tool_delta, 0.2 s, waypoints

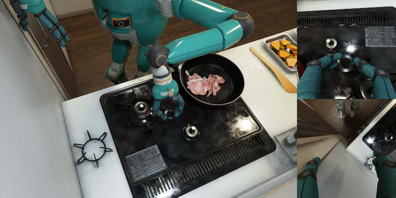R -314 461 507, 0 100 0, 93 0 -38, 126, tips 0 -75 146, 12 74 147, -12 74 147. L 102 677 337, 25 89 -38, -93 10 -36, 32, tips 0 25 145, 12 -18 145, -12 -29 147. Camera 779, 3 86 51, 100 -3 0

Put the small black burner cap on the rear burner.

R500500500 L506487504504500493485t500487496i500505498m500519496
